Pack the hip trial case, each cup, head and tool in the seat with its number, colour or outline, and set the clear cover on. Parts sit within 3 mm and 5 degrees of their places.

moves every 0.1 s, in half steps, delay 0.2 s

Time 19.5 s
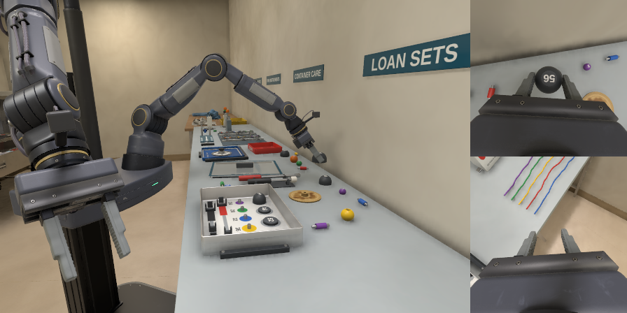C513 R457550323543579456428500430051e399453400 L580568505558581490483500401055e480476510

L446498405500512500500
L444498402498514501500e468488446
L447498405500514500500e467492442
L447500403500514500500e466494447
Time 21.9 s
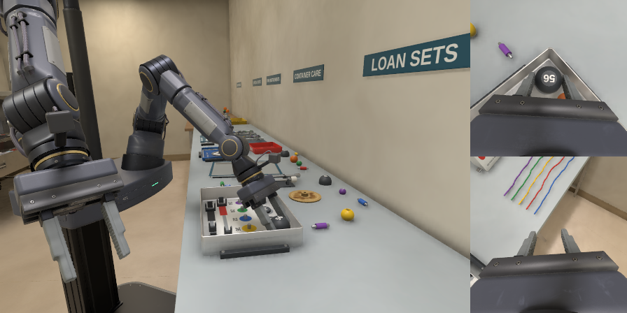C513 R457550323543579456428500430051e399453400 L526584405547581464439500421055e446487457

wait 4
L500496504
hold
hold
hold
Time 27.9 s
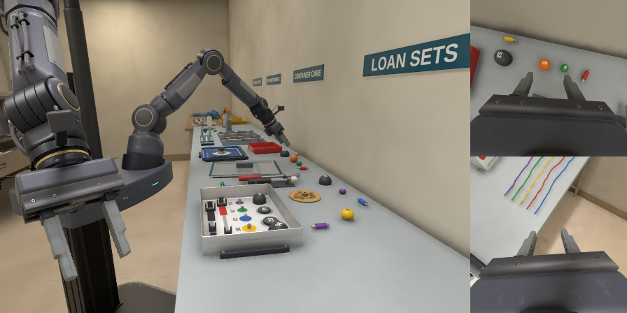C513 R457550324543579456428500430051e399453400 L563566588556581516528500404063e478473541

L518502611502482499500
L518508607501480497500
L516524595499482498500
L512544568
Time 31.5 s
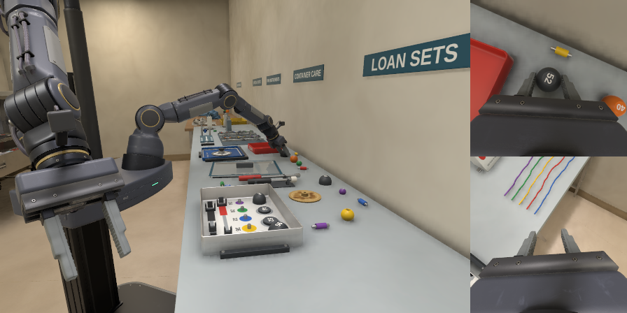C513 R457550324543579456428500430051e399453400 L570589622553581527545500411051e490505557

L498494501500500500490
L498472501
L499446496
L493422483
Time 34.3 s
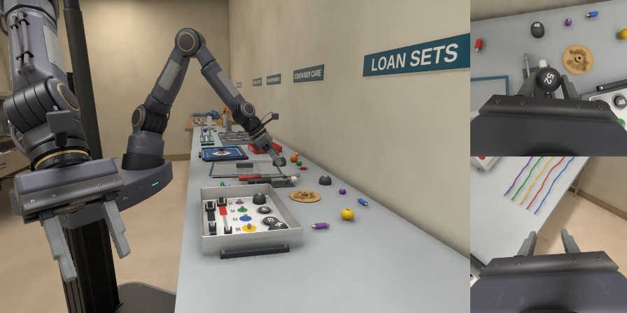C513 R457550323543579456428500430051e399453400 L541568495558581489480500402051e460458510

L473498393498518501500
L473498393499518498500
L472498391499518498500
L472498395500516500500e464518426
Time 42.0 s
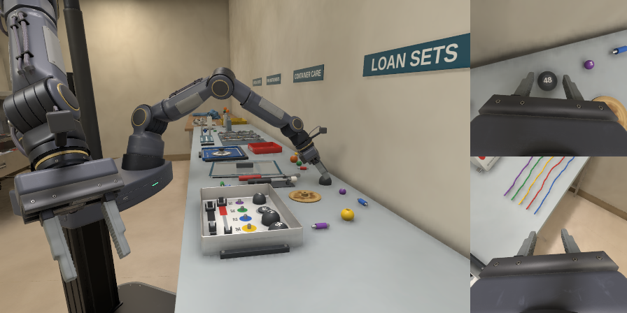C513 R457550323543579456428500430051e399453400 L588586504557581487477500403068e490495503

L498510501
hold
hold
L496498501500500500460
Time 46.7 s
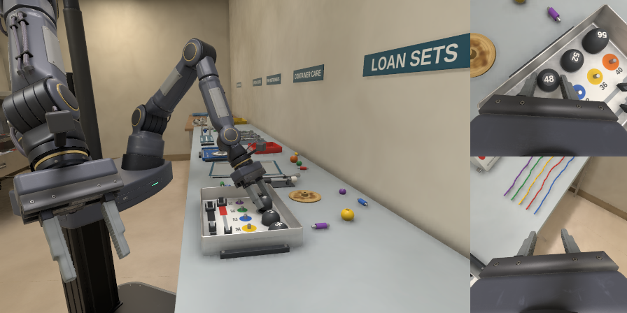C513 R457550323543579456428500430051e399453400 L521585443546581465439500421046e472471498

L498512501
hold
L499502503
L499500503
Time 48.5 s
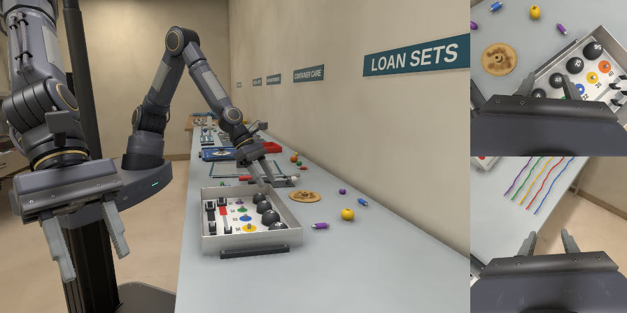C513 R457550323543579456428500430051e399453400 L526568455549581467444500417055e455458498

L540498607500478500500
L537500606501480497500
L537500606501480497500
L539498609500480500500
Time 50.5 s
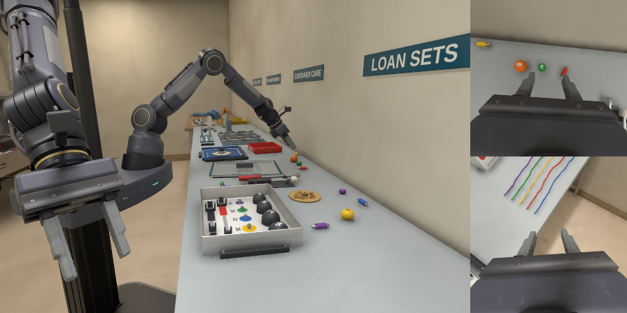C513 R457550324543579456428500430051e399453400 L569566571557581510518500402055e481474530

L525534580500484500500
L516546547
L507544523
L500532506
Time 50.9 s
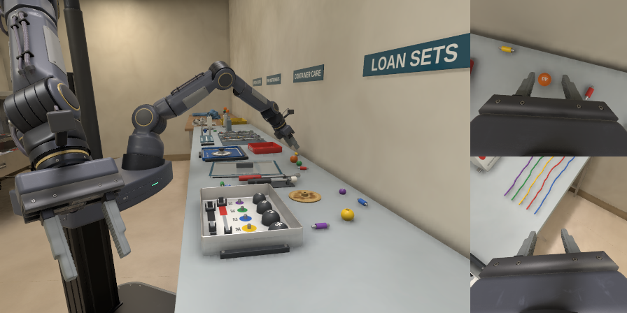C513 R457550324543579456428500430051e399453400 L575575589556581517529500404055e488487536

L497516499
hold
hold
hold
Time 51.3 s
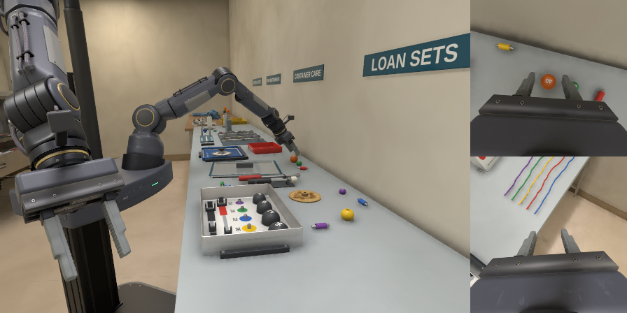C513 R457550324543579456428500430051e399453400 L575578589556581517529500404055e489490538

hold
hold
L497498499
L497496497
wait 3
L500514500500500500505
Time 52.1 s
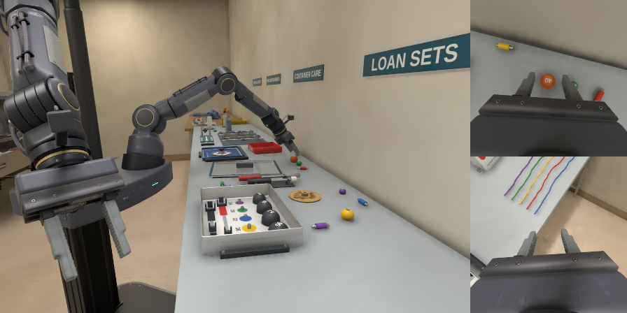C513 R457550324543579456428500430051e399453400 L575578588556581517529500404055e489490537

L499528498
L499538498
L498538501501500497500
L498530501
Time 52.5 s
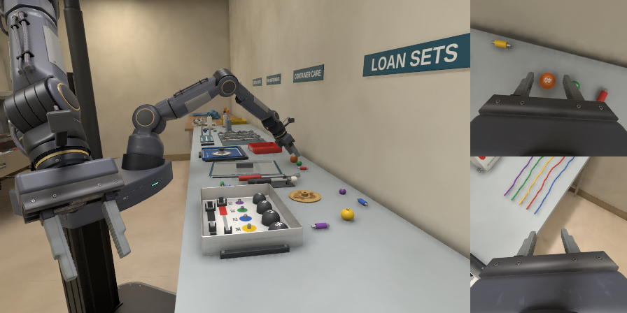C513 R457550324543579456428500430051e399453400 L575584588556581517529500404060e491493538

L497520499
L497510499
hold
hold
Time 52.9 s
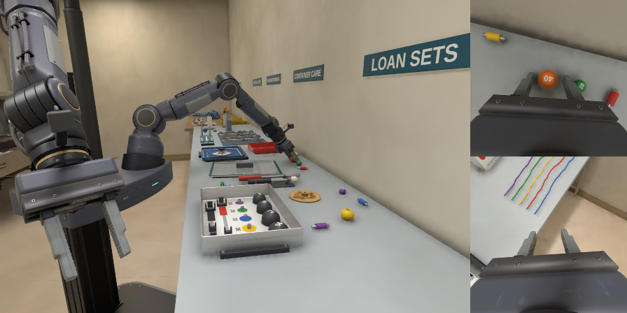C513 R457550324543579456428500430051e399453400 L575589588557580517529500404060e491495540

hold
L498496501500500500460
L498496501500500500460
L497498499500500500460
L497498499500500500460
L498498501500500500460
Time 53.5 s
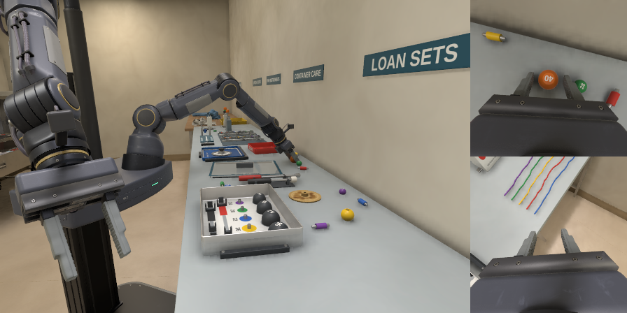C513 R457550324543579456428500430051e399453400 L575589588557581517529500404050e491495540

L498498501500500500490
L498484501500500500490
L497462499500500500490
L494436491
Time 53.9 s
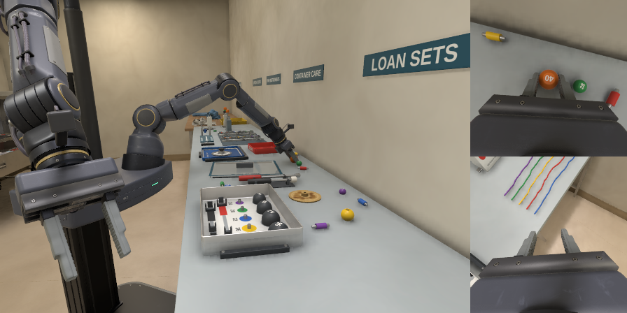C513 R457550324543579456428500430051e399453400 L575589588557581517529500404038e491495540

L489420478
L482420455500504500500
L474438429500512500500
L467464412500516500500
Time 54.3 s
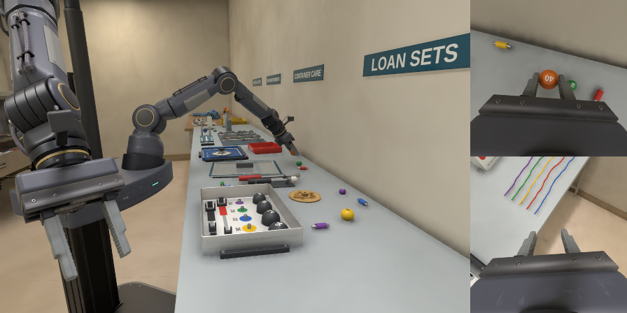C513 R457550324543579456428500430051e399453400 L574575585557581517528500404038e487484534

L465482400500516500500
L464494398500516500500
L463498396500516500500
L463498401500516500500
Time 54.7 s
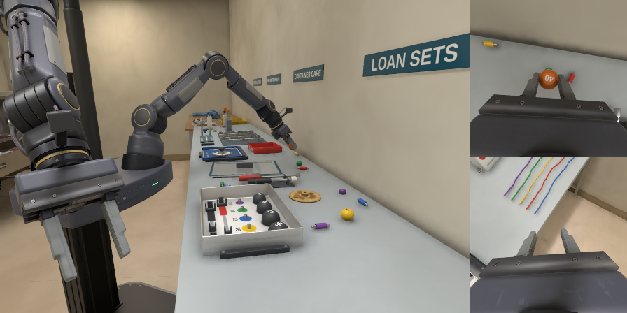C513 R457550324543579456428500430051e399453400 L567568565559580510517500402038e478471528

L462498399500516500500
L462500399499514503500
L463500401499514503500
L463500401500516500500
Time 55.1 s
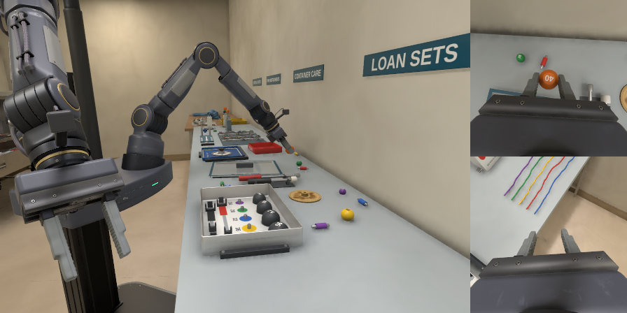C513 R457550323543579456428500430051e399453400 L559568542559580504505500400038e471464523

L462498399500516500500
L462498399500514500500
L462500397500514500500
L462500399500516500500
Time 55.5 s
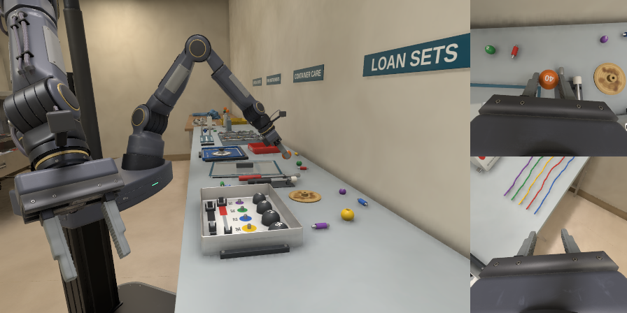C513 R457550323543579456428500430051e399453400 L552568520559581497494500400038e466460517

L463498401498516501500
L462500399498516501500
L462500399500516500500
L463498401500514500500
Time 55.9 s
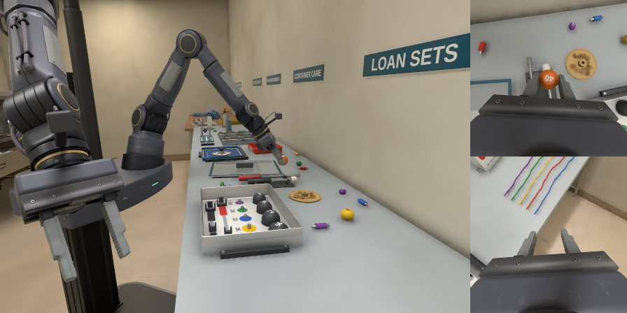C513 R457550323543579456428500430051e399453400 L543568497558581490482500402038e461458507

L462498399500514500500
L463498401499514498500
L462498399499516498500
L462500399498516501500
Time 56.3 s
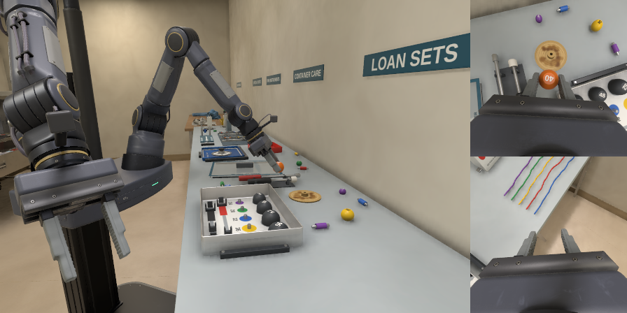C513 R457550323543579456428500430051e399453400 L536568474557581484471500404038e454459493

L462500399500516500500
L463498401500516500500
L460498400500516500500
L460498400500514500500
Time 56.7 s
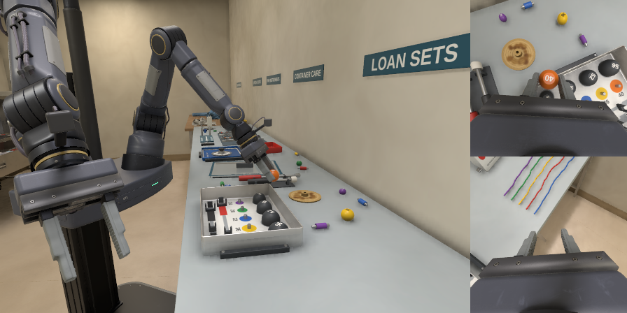C513 R457550323543579456428500430051e399453400 L527568452554581477460501408038e443463478

L463498401498514501500
L463498401498516501500
L461500401499516498500
L462508403499516498500
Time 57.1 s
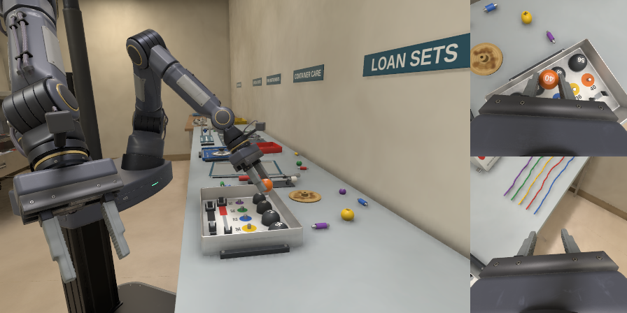C513 R457550323543579456428500430051e399453400 L519568429551581471450500413038e432471464

L462520403500518500500
L472538423498514501500
L481554452
L490554480
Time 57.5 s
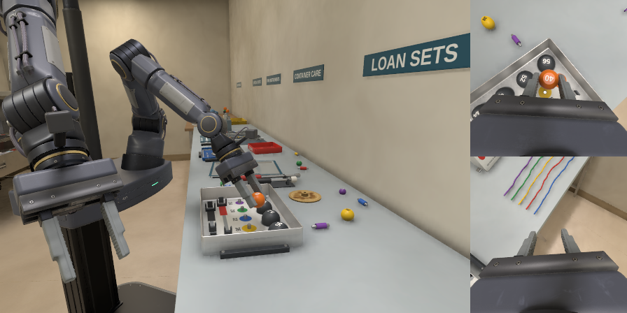C513 R457550323543579456428500430051e399453400 L511572407547581465439501420038e426480455

L496540495
L499524503500500500500
L500510504
hold
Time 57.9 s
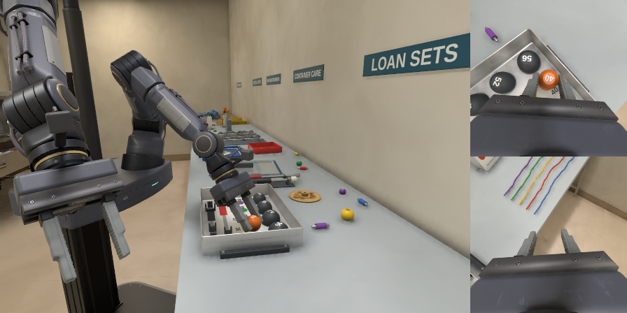C513 R457550323543579456428500430051e399453400 L509582402547581464439500421038e429485453

hold
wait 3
L500498504
hold
hold
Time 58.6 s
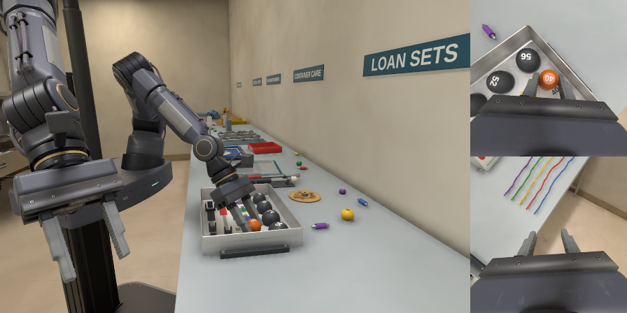C513 R457550323543579456428500430051e399453400 L510583403547581464439500421038e429485453

hold
L501504504
L501510504
L500514504
L500514504
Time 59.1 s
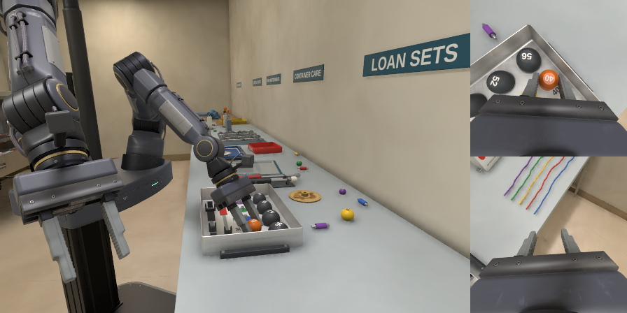C513 R457550323543579456428500430051e399453400 L510585403547581464439500421038e430486453

L499516503
L499514503
L499508503
hold
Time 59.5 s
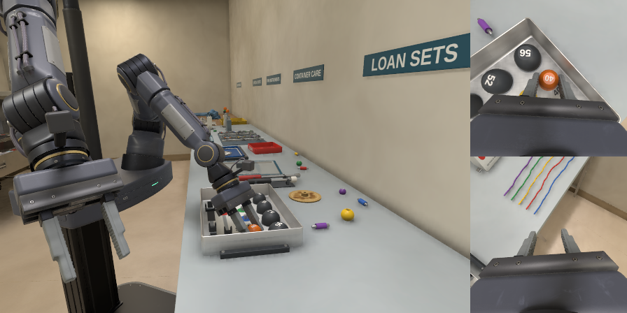C513 R457550323543579456428500430051e399453400 L510588403547581464439500421038e432487453

hold
L499502503500500500510
L499502503500500500509
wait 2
L499486503
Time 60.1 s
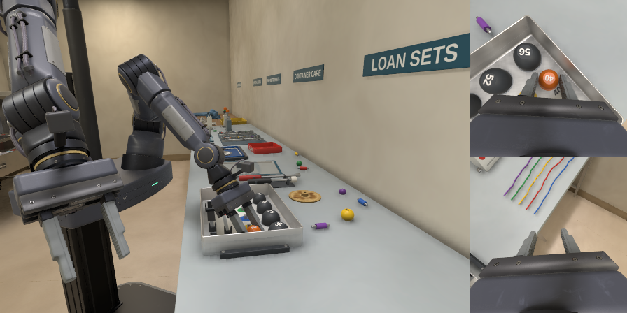C513 R457550323543579456428500430051e399453400 L510589403547581464439500421047e433487453

L499464503
L506440504
L514422508
L534420515
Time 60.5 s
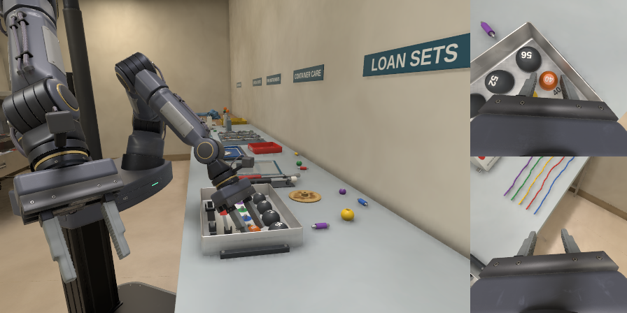C513 R457550323543579456428500430051e399453400 L510581403547581464439500421047e429485453

L562432525500498500500
L582456532500496500500
L592476537500496500500
L594490536500496500500
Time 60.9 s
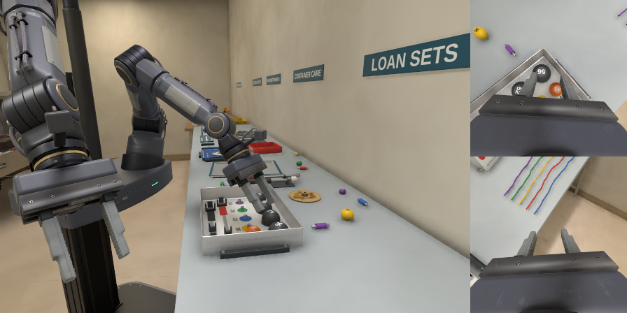C513 R457550323543579456428500430051e399453400 L523567408547581465440500420047e433481457

L596494537
L596498537500498500500
L596498537499496498500
L594498538
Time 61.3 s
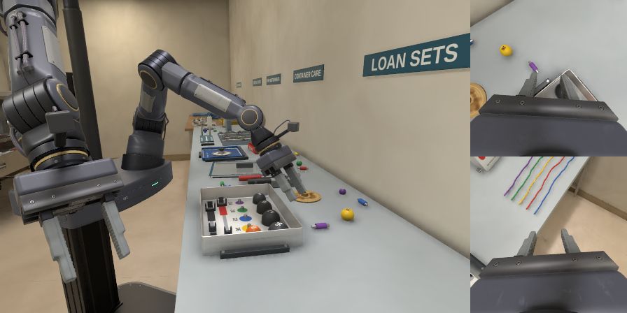C513 R457550323543579456428500430051e399453400 L547566416548581466442500419047e449486460

L595498540498496501500
L592504537498496501500
L592512537499496498500
L579526531
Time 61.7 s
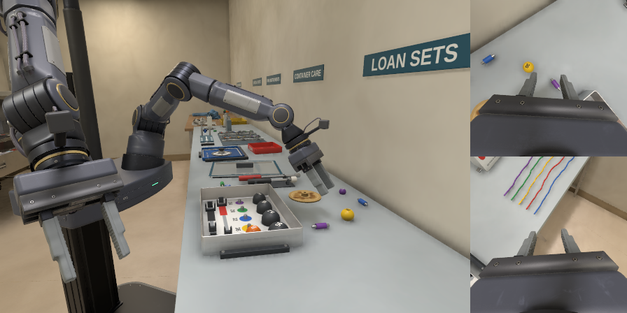C513 R457550323543579456428500430051e399453400 L568567424549581468444500417047e465495466

L551542521
L527548513
L509538505
L501522502
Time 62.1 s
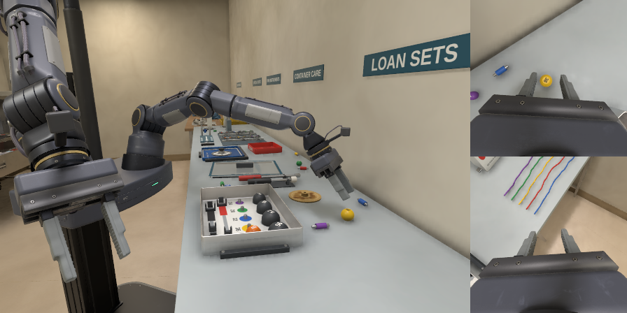C513 R457550323543579456428500430051e399453400 L578576428549581468445500417047e477508471

hold
hold
hold
hold
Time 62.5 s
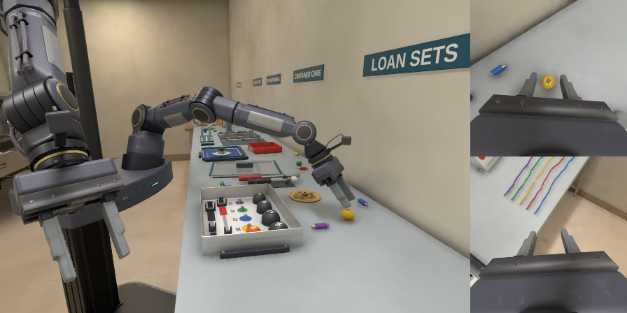C513 R457550323543579456428500430051e399453400 L578578428549581468445500417047e477510472

L498512501500500500509
L500528500
L498538501
L499538503498498501500
L499530503
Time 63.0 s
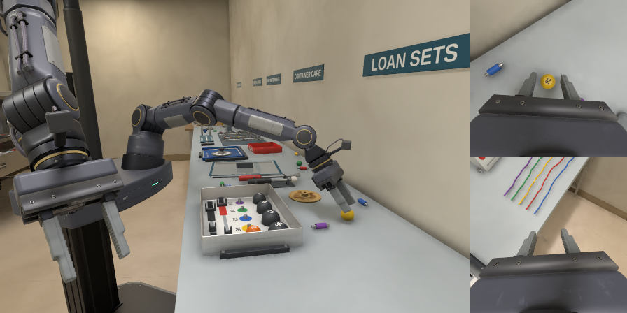C513 R457550323543579456428500430051e399453400 L578584428549581468445500417056e478514472

L499522503500500500500
L498508501
hold
hold
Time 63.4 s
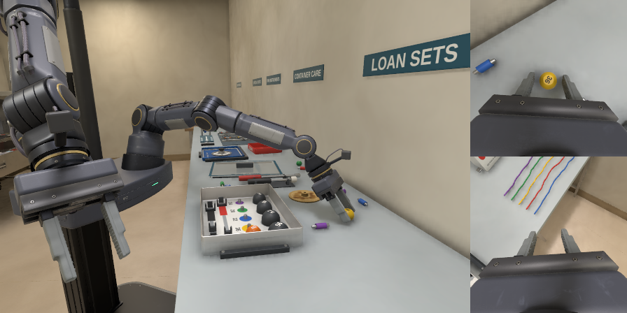C513 R457550323543579456428500430051e399453400 L579589427549581468445500416056e479517472

L497498503500500500460
L497498503500500500460
L499498503500500500460
hold
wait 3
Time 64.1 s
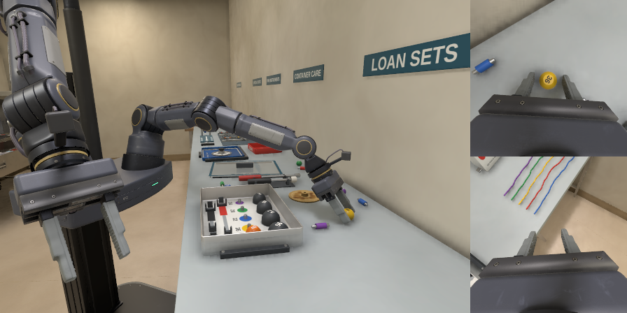C513 R457550323543579456428500430051e399453400 L579589428549581468445500416056e479517472

hold
hold
L497498503500500500460
L497498503500500500490
L499498503500500500490
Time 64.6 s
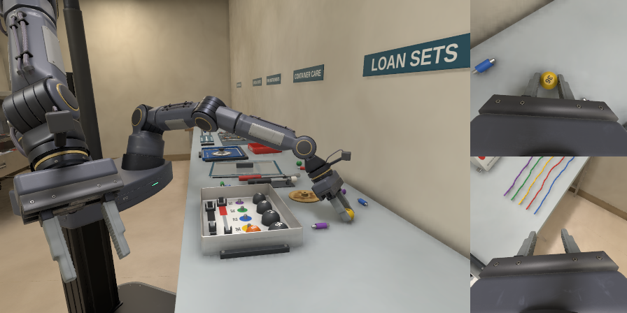C513 R457550323543579456428500430051e399453400 L578589428549581468445500416034e479517472

L498494501500500500490
L499474503
L496452501
L486430501
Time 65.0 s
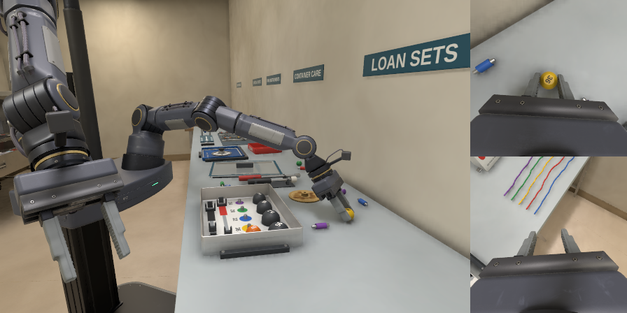C513 R457550323543579456428500430051e399453400 L579586428549581468445500416034e479516472

L471420498
L446426493500504500500e451420479
L421446490500510500500e437416477
L408470489500512500500
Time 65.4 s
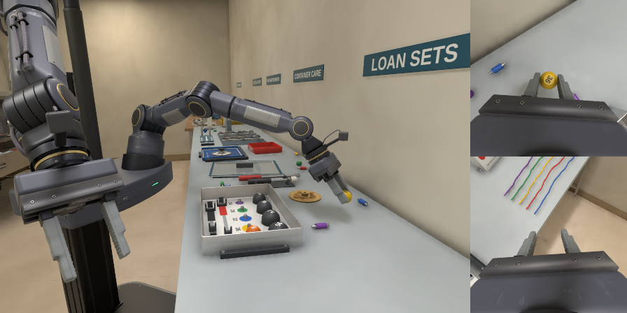C513 R457550323543579456428500430051e399453400 L572572427549581467444500417034e472501469

L398488486500512500500
L396496487500510500500
L396498487501510502500
L398500486501510502500
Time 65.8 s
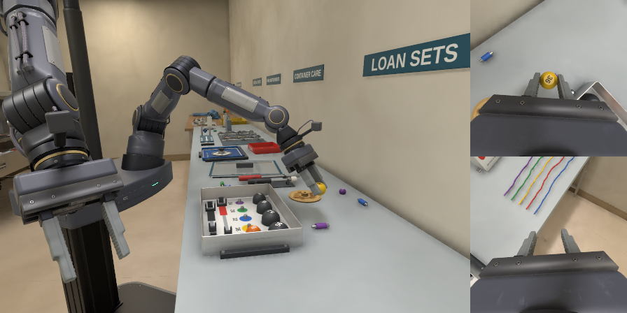C513 R457550323543579456428500430051e399453400 L551568423546580463437500422034e457483467

L399500488500510500500
L399502488500512500500
L401506488501512502500
L403518489501510502500
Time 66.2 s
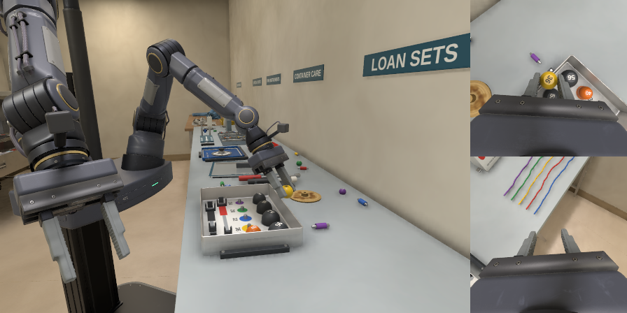C513 R457550323543579456428500430051e399453400 L528568420543580459431500428034e447472470

L410532490500510500500
L439548494
L467556498
L486548501
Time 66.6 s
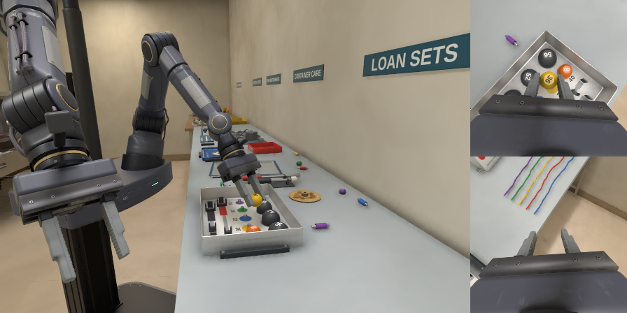C513 R457550323543579456428500430051e399453400 L510575417540581457426501432034e447468474

L496530501
L499514503
L499504503
hold
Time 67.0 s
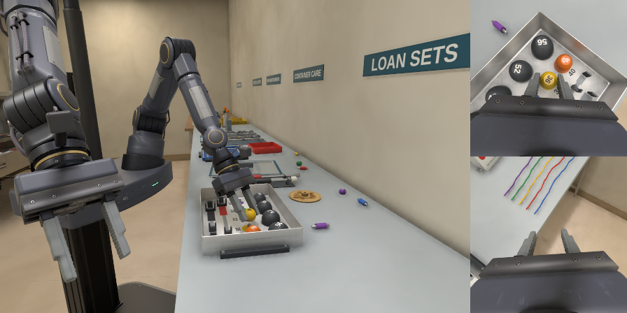C513 R457550323543579456428500430051e399453400 L508583417540581457426501432034e457471478

hold
L498504501
L496510501
L497514503
L499516503
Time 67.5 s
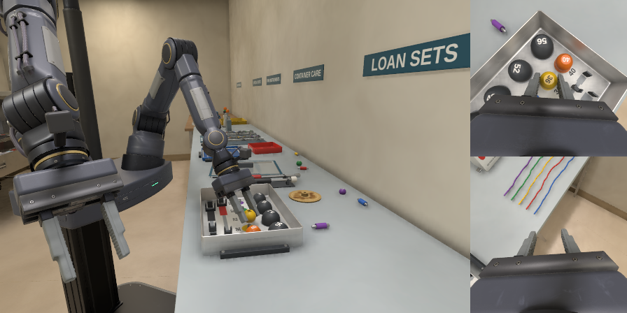C513 R457550323543579456428500430051e399453400 L508584417540581457426500433034e459472479

L499516503
L498514501
hold
hold
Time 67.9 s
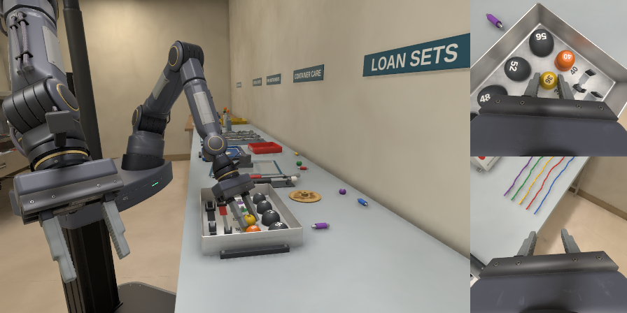C513 R457550323543579456428500430051e399453400 L508588417540581457426501432034e463475480

hold
L499498503500500500510
L499498503500500500508
hold
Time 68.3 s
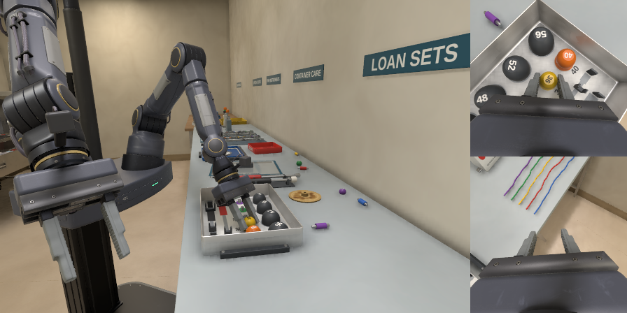C513 R457550323543579456428500430051e399453400 L508588417540581457426501432034e463475480

hold
hold
hold
L499488503
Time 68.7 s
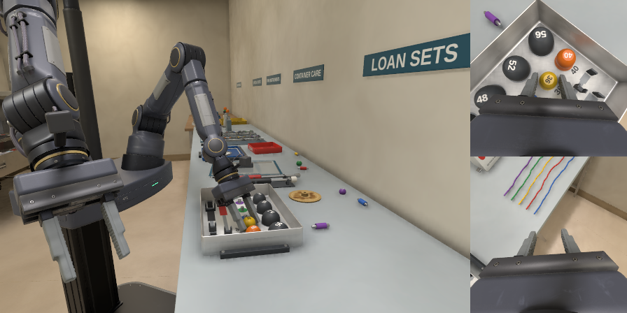C513 R457550323543579456428500430051e399453400 L508588417540581457426501432042e463475480

L499466503
L497440510
L493422520
L490418540500504500500
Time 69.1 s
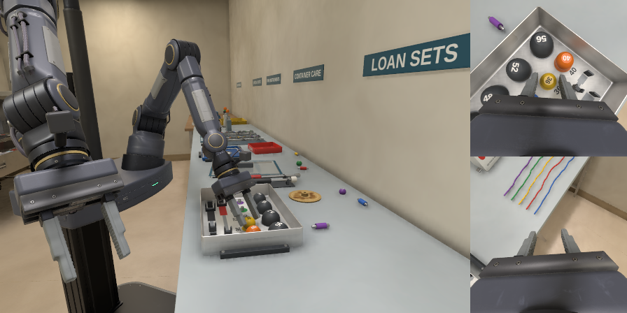C513 R457550323543579456428500430051e399453400 L508581417540581457426501433042e455470478

L485436566501508502500
L484458590501510502500
L479480601503512501500
L476494604503512501500
